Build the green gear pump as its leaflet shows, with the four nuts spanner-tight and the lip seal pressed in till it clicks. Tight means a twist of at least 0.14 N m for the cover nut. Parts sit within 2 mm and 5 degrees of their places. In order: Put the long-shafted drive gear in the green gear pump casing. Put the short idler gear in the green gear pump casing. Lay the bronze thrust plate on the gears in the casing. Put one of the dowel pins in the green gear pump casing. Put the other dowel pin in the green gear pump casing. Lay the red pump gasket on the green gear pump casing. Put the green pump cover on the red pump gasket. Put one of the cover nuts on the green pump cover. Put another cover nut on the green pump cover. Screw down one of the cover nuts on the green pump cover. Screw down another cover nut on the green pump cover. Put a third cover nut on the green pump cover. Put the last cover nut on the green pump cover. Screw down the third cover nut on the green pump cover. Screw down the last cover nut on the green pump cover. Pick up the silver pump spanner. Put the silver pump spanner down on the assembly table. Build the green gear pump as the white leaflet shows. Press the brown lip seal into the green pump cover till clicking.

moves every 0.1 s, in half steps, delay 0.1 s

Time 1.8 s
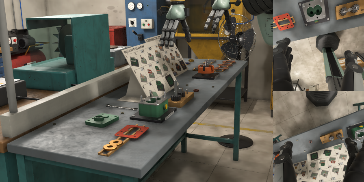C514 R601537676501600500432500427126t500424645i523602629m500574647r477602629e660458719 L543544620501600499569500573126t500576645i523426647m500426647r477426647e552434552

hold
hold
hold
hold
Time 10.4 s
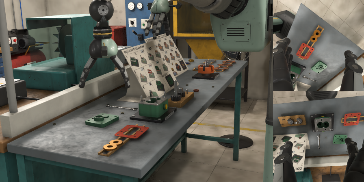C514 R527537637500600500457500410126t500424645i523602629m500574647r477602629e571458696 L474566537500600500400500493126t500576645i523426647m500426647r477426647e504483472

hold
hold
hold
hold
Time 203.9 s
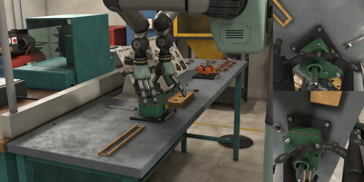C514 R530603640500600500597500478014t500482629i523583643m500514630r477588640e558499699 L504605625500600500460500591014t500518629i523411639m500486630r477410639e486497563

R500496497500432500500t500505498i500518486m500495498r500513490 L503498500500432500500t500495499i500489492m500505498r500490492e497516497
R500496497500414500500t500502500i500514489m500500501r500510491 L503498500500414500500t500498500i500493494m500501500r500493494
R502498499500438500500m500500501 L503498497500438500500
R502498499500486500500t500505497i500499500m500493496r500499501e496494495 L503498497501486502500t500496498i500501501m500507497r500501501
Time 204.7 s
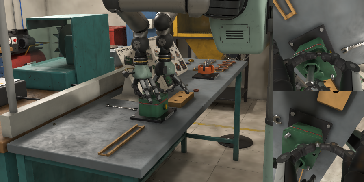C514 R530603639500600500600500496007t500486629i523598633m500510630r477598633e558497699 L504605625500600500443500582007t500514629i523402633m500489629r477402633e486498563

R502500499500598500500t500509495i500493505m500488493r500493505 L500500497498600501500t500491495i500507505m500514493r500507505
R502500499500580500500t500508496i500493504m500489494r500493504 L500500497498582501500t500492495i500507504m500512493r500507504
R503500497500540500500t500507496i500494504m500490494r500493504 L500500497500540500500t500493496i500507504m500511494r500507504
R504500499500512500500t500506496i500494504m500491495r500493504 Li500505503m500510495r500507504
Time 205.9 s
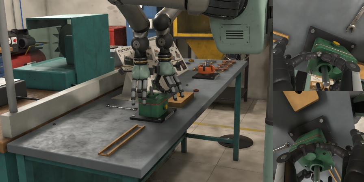C514 R530603639500600500570500429007t500485629i523581643m500510630r477578645e559501700 L504604625500600500515500599007t500514629i523422645m500490630r477422645e488491565

R504500499500462500500t500499500m500501500 L502500499500464500500t500501500m500499500
R503500500500426500500 L502500499500426500500
R502500499500410500500t500499500m500502500 L503500497500410500500t500502500m500499500
R500498497500444500500t500498500m500502500 L503500497500442500500t500502500m500499500
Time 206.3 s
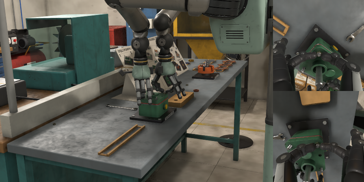C514 R531603640500600500592500462009t500484629i523582644m500511630r477579645e559500700 L504605626500600500475500597009t500515629i523421645m500488630r477422645e487494564

R502498496500482500500t500497500m500503500 Lt500503500m500497500
Ri500504498m500503500r500504498 L502498499t500503500
Rt500499500i500511493r500511493 Lt500502500i500497498r500497498
R502498499500486500500t500504500i500520485m500498501r500523484 L502498499501486502500t500496500i500476484m500503500r500476484
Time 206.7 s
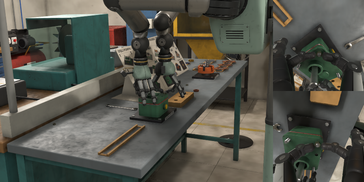C514 R531603639500600500597500477014t500482629i523584643m500514630r477581644e559500700 L504605625500600500460501592014t500518629i523421645m500486630r477422645e487497564

R502500499500440500500t500503499i500517487m500498499r500519486e496486495 L502498499501440502500t500496499i500477485m500503499r500477485
R500500500500410500500t500507497i500508494m500492496r500509493 L503498500503412500500t500499500m500500501r500482488
R502498499500430500500t500501500i500504496m500498500r500505496 L502498499503430500500t500497500m500502500
R503498500502472499500t500503499i500501500m500496499r500501499 L502498496500472500500t500496498i500499499m500507497r500499500
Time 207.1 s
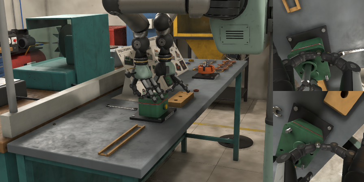C514 R530603640500600500599500515009t500485628i523601631m500511629r477600631e558497699 L504605626500600500429500571009t500515629i523399631m500488630r477400631e486500563

R503498497500532500500t500507496i500496504m500489494r500496504 L502498499500532500500t500501500m500501500r500501500e502484506
R503498497501580502500t500511493i500494505m500483489r500494505 L502498499498578501500t500499499m500502499
R503500497501596502500t500510494i500494505m500485490r500494505 L502498499498596501500t500496498i500502502m500507497r500501501
R503500497500598500500i500494505m500485491r500492506 L500500497500600500500t500493496i500506505m500512493r500503502
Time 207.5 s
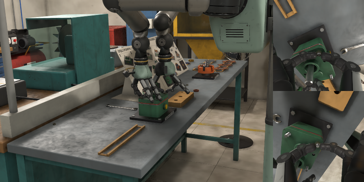C514 R530603639500600500599500489007t500485629i523597634m500510630r477597634e558498699 L504604626500600500449500586008t500515629i523398630m500489630r477402633e486497563

R502500499500598500500t500509495i500493505m500487493r500495504e504514505 L499500496500598500500t500492496r500505504e503490503
R502500499500586500500t500508496m500489494r500497502 L500500497498584501500i500506505r500506505e508476509
R502500499500548500500t500507496i500495503m500490495 L500500497498548501500i500506505r500507505
R503500500500516500500i500495503m500491496 Li500507505m500511494
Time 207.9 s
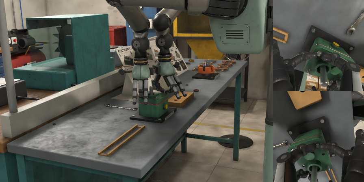C514 R530603639500600500572500431007t500485629i523590639m500510630r477589640e559501700 L504605626500600501512499599008t500515629i523404635m500489630r477406637e487493565

Rt500506497i500494503m500492496r500498501
Rt500505497i500494503m500493496 Lt500493496i500504502
R502498499500500500500i500495502r500497502 L500500497500500500500i500504502
Ri500495502r500497502 Li500505503
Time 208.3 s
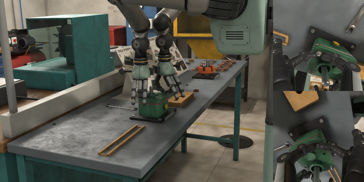C514 R530603639500600500570500429007t500485629i523583643m500510630r477587641e559502700 L504604626500600500514500599008t500515629i523412640m500489630r477415642e488492565

Ri500495502 Li500506503
Rr500499500
hold
Li500504502m500510495
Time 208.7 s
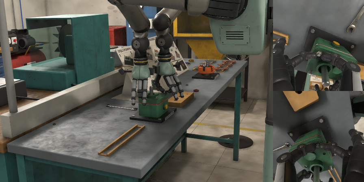C514 R530603639500600500570500429007t500485629i523578645m500510630r477584643e559502700 L504604626500600500515500599008t500515629i523418643m500489630r477415642e488492565

Rr500497501
hold
Rt500504498m500494497r500497502 Lt500494497m500509496
R502500499500490500500t500502499m500498499r500501500 L500500497500490500500t500497498i500500499m500504498r500499499
R503500500500474500500t500499500m500501500r500502499 L500500497500474500500t500501500i500499499m500499500r500499500
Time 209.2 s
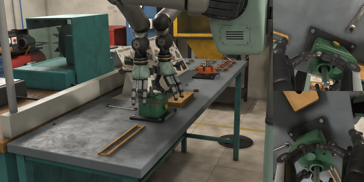C514 R530603639500600500570500429007t500485629i523578645m500510630r477582643e559502700 L504604626500600500515500599008t500515629i523421645m500489631r477415642e488492565

R503500500500440500500r500502499 L502500499500442500500
R503500500500408500500m500501500 L503498497502410499500t500501500m500498500r500498499
R503498497500426500500t500498500m500501500 L504498499503426500500t500502500i500499500m500498500
R502498496500470500500t500497500m500503500 L503498500501470502500t500502500i500491496m500496500r500493495
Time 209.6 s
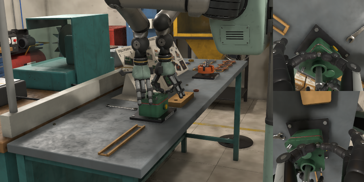C514 R530603640500600500594500465009t500485629i523578645m500511630r477584643e559501700 L504605625500600500473500596009t500515629i523421644m500488630r477415642e487495564

Rt500496500 L502498499500494500500t500502500i500490495m500497500r500493495
Rt500498500i500509495m500503500r500507496 Lt500501500i500487492r500491493
R502500499500498500500t500503500i500525484m500499500r500518487 L502498499500498500500t500498500i500484488m500501500r500485488
R502500499500460500500m500499500e497492497 L503498500500462500500t500495500m500505500
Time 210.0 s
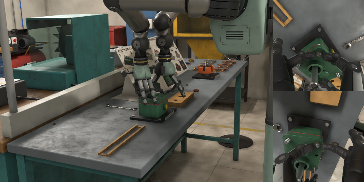C514 R531603640500600500597500478015t500481629i523579644m500514630r477586642e559500700 L504605625500600500459500591014t500517629i523410639m500485630r477411640e486497563

R502498499500416500500t500505498i500513491m500495497r500509492 L503500500500416500500t500496499i500493495m500505498r500490492
R502498499500418500500t500506497i500500501m500492496r500499500 L502500499502418499500t500499500i500497497m500501500r500494495
R502498499500450500500t500503498i500495504m500496498r500496503 L503498497502450499500t500499499m500502499
R503498497500510500500t500503498i500494504m500496499 L503498497500510500500t500495497i500501501m500509496r500501500
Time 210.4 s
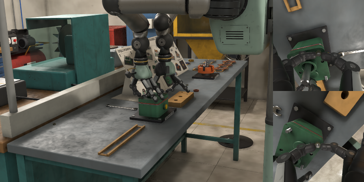C514 R530603640500600500598500522008t500485628i523600631m500511629r477599632e558498699 L504605626500600500424500565009t500514629i523398630m500488630r477399631e486500562

R503500497500566500500t500504498i500496503m500495498r500497502e501504502 L503498497498566501500t500491494i500502502m500515491r500504504e504476512
R503500497500592500500t500505498i500497502m500494498r500496503 L500498497498592501500t500490493i500505504m500516490r500506505
R503500497501598502500i500497502m500493497r500496503 L500500497498598501500t500489494i500507505m500516491r500506505
R503500497501598502500t500506497i500496503m500492496 L500500497500598500500t500491495i500507505m500514492r500506505
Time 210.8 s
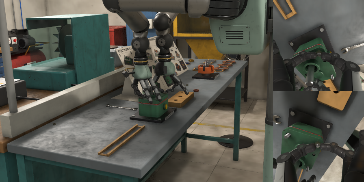C514 R530603640500600500599500488007t500485628i523594636m500510629r477595635e558499699 L504605626500600500450500587008t500514629i523403634m500489630r477402633e487497564

R502500499500594500500t500507497i500496503m500491496r500496503 L500500497500594500500i500506504r500507505
R502500499500564500500t500508496i500495503m500490495r500495503 L500500497500564500500t500492495i500507504m500512493r500506504
R502500499500526500500i500494503m500489494r500494504 Lt500493496i500506504m500511494
Rt500509495i500494504m500488493r500493504 Li500506503m500510494r500504502
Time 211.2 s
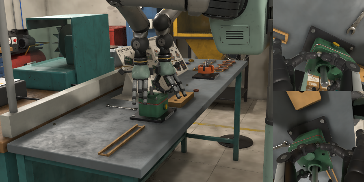C514 R530603639500600500572500431007t500486629i523590639m500510629r477590638e559503700 L504605626500600500512500599008t500514629i523411640m500489630r477410639e488492565

Rt500508496i500494503m500489494r500493504 L500500497498500501500i500505503m500510495r500504502
Ri500494503m500490495r500493503 Lt500494496m500509495r500505503
R504500499500498500500t500506497i500496502m500492496 Lt500495497i500503501m500508496r500504502
R504500499500488500500t500503499i500501500m500496499r500501500 L502500496500490500500t500498499i500500499m500503498r500501500
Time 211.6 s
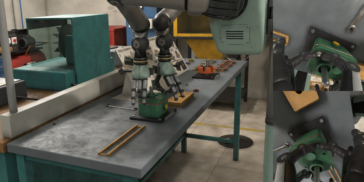C514 R530603639500600500570500429007t500486629i523582643m500510630r477582643e559503700 L504605626500600500515500599008t500514629i523417643m500489630r477415642e488492565

R503502500500474500500t500499500i500504498m500500499r500505498 L503500497500474500500t500501500i500498499m500499500r500497498
R503502500500442500500m500501500r500504498e497486497 L503500497503440500500
R503500500500408500500t500499500i500502499 L502498499503408500500t500501500e494522489
R502498499500424500500t500498500m500502500 L502498499500426500500t500502500m500498500
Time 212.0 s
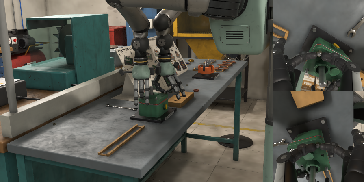C514 R530603640500600500584500446008t500485629i523584642m500511630r477584642e559501700 L504605625500600500492500600008t500515629i523417643m500489630r477415641e487494564

R502498496500470500500t500497500m500503500 L502498499500470500500t500503500m500497500
R503498497500494500500
Ri500502499r500502499 Lt500501500i500492495m500498500r500493495
R502498499500498500500t500503500i500518487m500500501r500518487 L502498499500498500500t500498500i500481486m500501501r500484488
